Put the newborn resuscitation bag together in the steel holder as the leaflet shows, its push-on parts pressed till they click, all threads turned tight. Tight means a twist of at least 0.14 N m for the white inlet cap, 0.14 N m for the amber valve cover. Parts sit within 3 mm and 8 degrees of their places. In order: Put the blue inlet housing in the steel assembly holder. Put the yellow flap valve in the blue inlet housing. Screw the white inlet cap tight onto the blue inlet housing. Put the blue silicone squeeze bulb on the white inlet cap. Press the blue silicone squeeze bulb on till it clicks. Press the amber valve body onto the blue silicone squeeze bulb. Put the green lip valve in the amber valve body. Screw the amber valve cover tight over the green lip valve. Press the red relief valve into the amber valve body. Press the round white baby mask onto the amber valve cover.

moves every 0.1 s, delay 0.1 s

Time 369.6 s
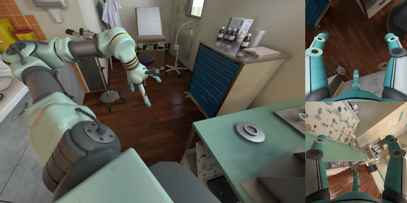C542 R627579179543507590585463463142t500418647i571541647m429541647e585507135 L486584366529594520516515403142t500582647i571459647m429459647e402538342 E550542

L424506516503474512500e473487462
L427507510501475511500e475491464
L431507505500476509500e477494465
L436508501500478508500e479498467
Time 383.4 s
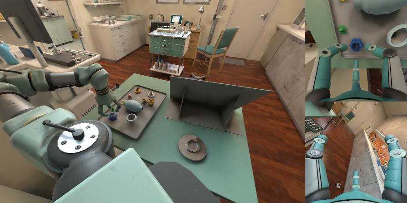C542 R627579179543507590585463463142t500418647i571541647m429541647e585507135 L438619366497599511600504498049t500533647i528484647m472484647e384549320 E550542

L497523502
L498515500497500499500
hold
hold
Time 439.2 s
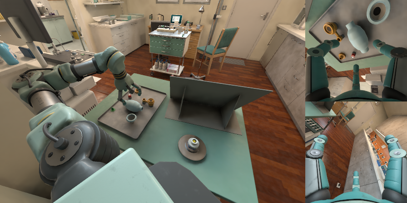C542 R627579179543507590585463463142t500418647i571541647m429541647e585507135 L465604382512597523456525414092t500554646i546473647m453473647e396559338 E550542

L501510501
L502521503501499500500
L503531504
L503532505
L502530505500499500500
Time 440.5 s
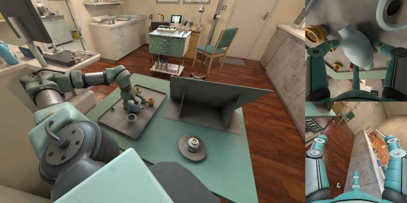C542 R627579179543507590585463463142t500418647i571541647m429541647e585507135 L467625386511597523458526413092t500554646i546473647m453473647e399560340 E550542

Lt500495500i497502500m504502500
Li496503500
Lt500495500m504503500
Lt500495500i496503500m504503500
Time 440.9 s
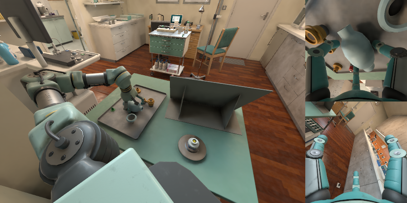C542 R627579179543507590585463463142t500418647i571541647m429541647e585507135 L467626386511597523458526413086t500551646i544474647m455474647e399560341 E550542

Lt500495500i496502500m504503500
Lt500495500i496502500m504502500
Lt500499500i499500500m501500500
Lt500494499i492505499m509505499
Lt500487498i483510497m517510497
Lt500482496i477514494m523514494
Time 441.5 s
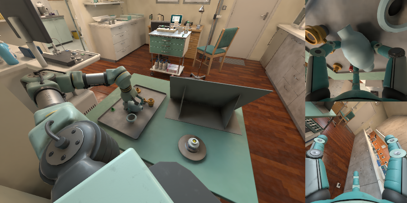C542 R627579179543507590585463463142t500418647i571541647m429541647e585507135 L467626386511597523458526413078t500547647i541476647m459476647e399560341 E550542

Li481512495m520514495
Lt500481496i485512495m517514495
Lt500482497i490512497m514515496
Li490513497m513516496
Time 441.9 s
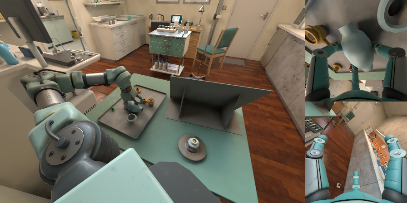C542 R627579179543507590585463463142t500418647i571541647m429541647e585507135 L467626386511597523458526413070t500547647i533478646m465476646e399560341 E550542

hold
Li491514496m513517495
hold
L499491500t500481496m512518495
L499476500
L502462498499494497500i492514497m511517496
L507455494495484493500
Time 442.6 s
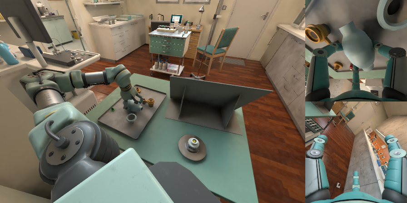C542 R627579179543507590585463463142t500418647i571541647m429541647e585507135 L467622386511597523458526413070t500549647i533479645m464478646e398560340 E550542

L512460489491471488500i494513497m511517496
L517470485486460484500e502504502
L520480483483453481500
L522486481480450481500i494513498m509517496
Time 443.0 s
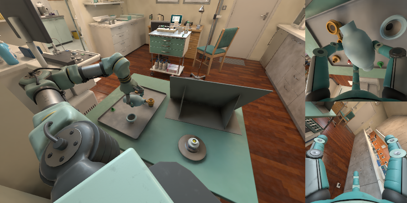C542 R627579179543507590585463463142t500418647i571541647m429541647e585507135 L471611383517597518490520403070t500549646i533480646m464479646e399560341 E550542

L522489481478449482500
L522490481476448483500i495513498
L522489481475448485500e502505502
L522489481473449486500e504507503
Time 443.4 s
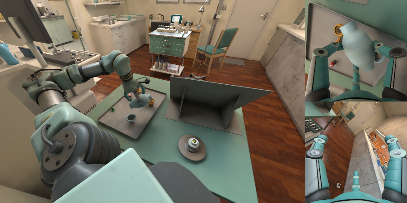C542 R627579179543507590585463463142t500418647i571541647m429541647e585507135 L479608377529595507546493411070t500550646i533481646m464479646e399561341 E550542

L521489481472449488500i496513497m509517496
L521489481470450489500
L521489481469450490500
L522489480467451491500
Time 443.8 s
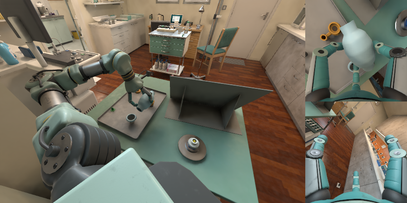C542 R627578179543507590585463463142t500418647i571541647m429541647e585507135 L486604371540592497582463455070t500550646i534481646m464480646e400563342 E550542

L522489480466452493500
L522489481464453494500e504503503
L522489481463454495500e503505502
L522490481461455497500e504505503
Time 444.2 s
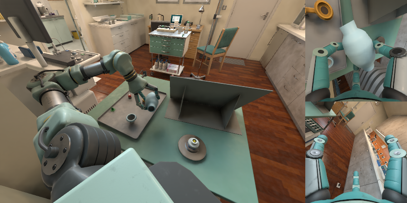C542 R627578179543507590585463463142t500418647i571541647m429541647e585507135 L493601364550585488586452518070t500550646i534481646m464480646e401563342 E550542

L522490481460456498500
L522491480458458499500
L522491481457459500500
L522492481456460502500
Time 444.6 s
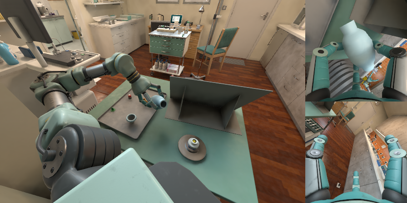C542 R627579179543507590585463463142t500418647i571541647m429541647e585507135 L501598358560577479563471572070t500550646i534481646m464480646e402564343 E550542

L522493481455461503500
L522495480454463504500
L522496480453464505500i497513497m508516496
L521497480452466506500
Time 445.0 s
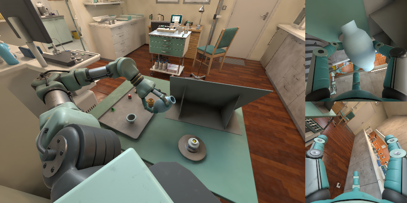C542 R627579179543507590585463463142t500418647i571541647m429541647e585507135 L509596352568567470526516595070t500550646i534481646m464480646e403564344 E550542

L521498481451468507500
L522498481450470508500
L522500481449471509500
L522500481448473510500
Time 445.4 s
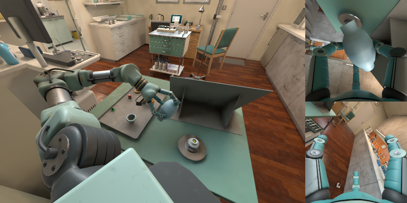C542 R627579179543507590585463463142t500418647i571541647m429541647e585507135 L516595345575555463491565576071t500550646i534482646m465480646e404562346 E550542

L522502481447475511500
L522503481447477512500
L522504481446479513500
L522504481446481514500
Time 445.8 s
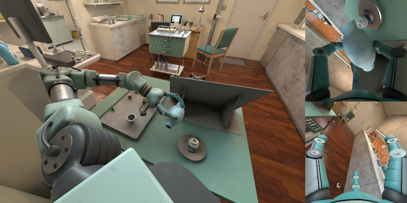C542 R627579179543507590585463463142t500418647i571541647m429541647e585507135 L523596339580541456466591523071t500550646i534482646m465480646e408559349 E550542

Re500500500 L522504481446483514500e523495516
L522504481447485514500
L522504480446486515500
L523504479443488516500
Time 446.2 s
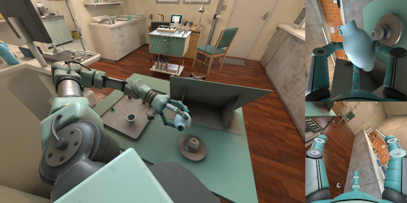C542 R627579179543507590585463463142t500418647i571541647m429541647e585507135 L530597333583527451453580464071t500550646i534482646m465480646e415557354 E550542

L523504480443490516500
L522504481444493516500
L521504482446495516500
L520503484451497515500
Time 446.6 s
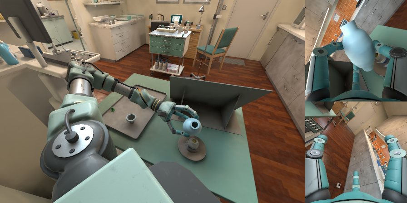C542 R627579179543507590585463463142t500418647i571541647m429541647e585507135 L538599326585512448447533422071t500550646i534482646m465480646e424559359 E550542

L515502487462498511500
L509501492477499507500
hold
hold
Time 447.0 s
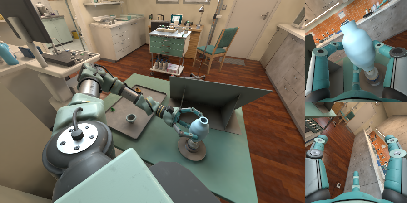C542 R627579179543507590585463463142t500418647i571541647m429541647e585507135 L543599322585501447447493415071t500550646i534482646m465480646e432563363 E550542

hold
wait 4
L500508501499500499500e507501503
L502516502
L502521502
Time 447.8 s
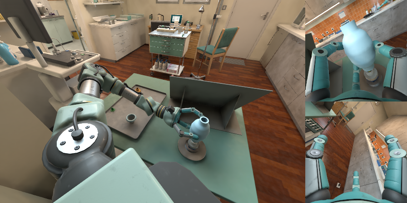C542 R627579179543507590585463463142t500418647i571541647m429541647e585507135 L543600322585501447448492415071t500550646i534482646m465480646e433563363 E550542

L501519501499500500500
L500516500
L499514500
L499509500
